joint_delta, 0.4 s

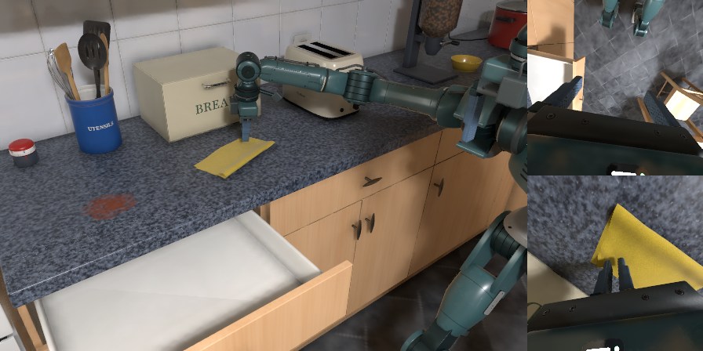R joints 64 80 -46 52 69 -98 -7, 362 -724 938, 0 -12 -99, 43 90 -10, 12. L joints 144 6 -102 78 -36 97 -111, 351 -31 1201, 0 0 -100, 0 100 0, 110. Torso joints 330. Camera 949 217 1503, -48 -69 -54, -82 57 -1

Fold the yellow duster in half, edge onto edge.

R477503496499516521502500 L500500500499500500500500
